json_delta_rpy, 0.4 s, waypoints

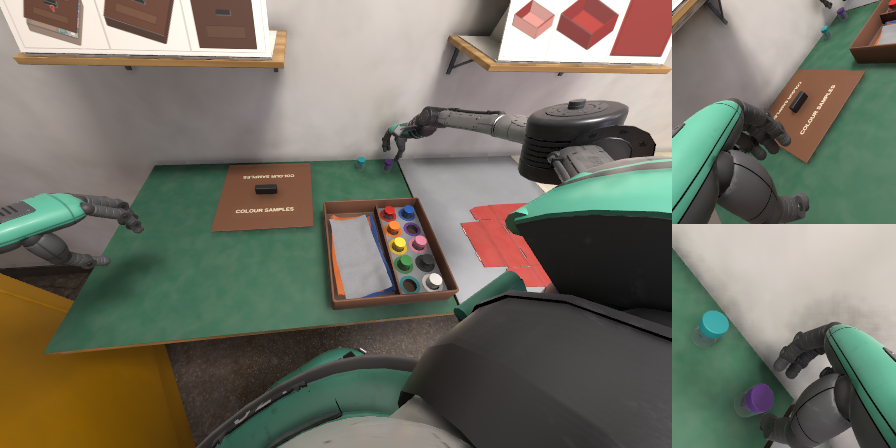R 597 -576 82, 7 -6 -100, 99 -7 8, 43, tips 15 18 124, 24 76 125, 7 76 125, -10 40 66, -21 39 59. L 455 163 227, 13 -20 -97, -54 81 -24, 50, tips 15 -14 124, 21 -79 126, 4 -79 125, -13 -79 122, -28 -82 109. Base. Head -30 48. Camera 108 -39 559, 51 -33 -80, -50 -87 5

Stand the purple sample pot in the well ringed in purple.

{"right": {"position": {"x": 5.5, "y": -4.2, "z": -8.3}, "rotation": {"roll": -0.3, "pitch": -0.2, "yaw": -0.1}, "thumb": {"thumb_x": 0.2, "thumb_y": 0.1, "thumb_z": 0.0}, "index": {"index_x": 0.0, "index_y": -0.3, "index_z": 0.0}, "middle": {"middle_x": 0.0, "middle_y": -0.4, "middle_z": -0.1}, "ring": {"ring_x": -0.1, "ring_y": 0.9, "ring_z": -0.6}, "little": {"little_x": 0.3, "little_y": 0.1, "little_z": 0.0}}, "left": {"position": {"x": -0.3, "y": 0.1, "z": 0.3}, "rotation": {"roll": 0.2, "pitch": 0.0, "yaw": -0.6}, "thumb": {"thumb_x": 0.1, "thumb_y": 0.2, "thumb_z": 0.0}, "index": {"index_x": 0.0, "index_y": -0.2, "index_z": 0.0}, "middle": {"middle_x": 0.0, "middle_y": -0.1, "middle_z": 0.0}, "ring": {"ring_x": 0.0, "ring_y": -0.2, "ring_z": 0.0}, "little": {"little_x": 0.0, "little_y": -0.2, "little_z": 0.0}}, "base": {"forward": 0.0, "left": 0.2, "turn_left": 0.1}, "head": {"pan": 0.2, "tilt": 0.0}}
